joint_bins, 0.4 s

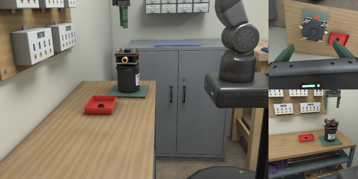R joints -6 25 77 0 78 -4, 543 -12 302, 0 0 -100, -18 98 0, 110. Torso joints 458. Camera 439 1136 370, 6 -95 -30, -100 -5 -3

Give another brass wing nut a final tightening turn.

127 127 127 128 129 129 254 128
